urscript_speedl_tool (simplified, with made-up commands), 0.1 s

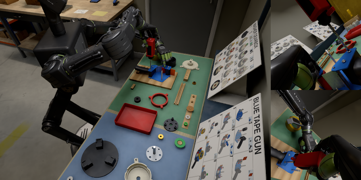R 44 535 925, 24 96 -16, 53 1 85, 36, tips 15 19 124, 21 69 125, 4 72 125, -13 73 121, -27 86 110. L 144 719 945, 17 76 -63, -20 66 73, 0, tips 21 -44 80, 17 -47 124, 6 -43 75, -10 -40 66, -22 -39 60. Base. Camera 799, -5 70 71, 100 7 0

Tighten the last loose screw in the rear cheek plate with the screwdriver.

right: speedl(in_tool([0.003, -0.001, -0.004, -0.08, 0.02, -0.42]), a=5)
right: rq_move(200)
right: set_thumb([0.000, 0.000, 0.000])
right: set_index([0.000, 0.000, 0.000])
right: set_middle([0.000, 0.000, 0.000])
right: set_ring([0.000, 0.000, 0.000])
right: set_little([0.000, 0.000, 0.000])
left: speedl(in_tool([0.000, 0.000, 0.000, 0.00, 0.00, 0.00]), a=5)
left: rq_move(255)
left: set_thumb([0.000, 0.000, 0.000])
left: set_index([0.000, 0.000, 0.000])
left: set_middle([0.000, 0.000, 0.000])
left: set_ring([0.000, 0.000, 0.000])
left: set_little([0.000, 0.000, 0.000])
set_base([0.000, 0.000, 0.00])
